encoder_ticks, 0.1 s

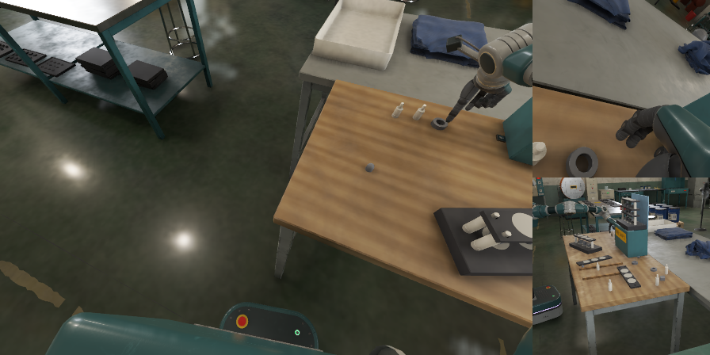R joints 101 46 -116 58 73 -60 64, 706 -432 78, -2 0 -100, 73 -69 -1, 73, tips 14 3 124, 24 90 125, 6 90 125, -10 41 66, -22 39 60. Torso joints 614. Base. Camera 124 7 503, 54 10 -84, 17 -99 0
3198,2571,725,2712,2875,1364,2781,73,14,3,124,24,90,125,6,90,125,-10,41,66,-22,39,60,614,0,0,2048

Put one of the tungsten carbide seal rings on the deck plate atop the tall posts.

3155,2509,738,2611,2887,1374,2774,72,14,3,124,24,90,125,6,90,125,-10,41,66,-21,39,60,614,0,0,2048
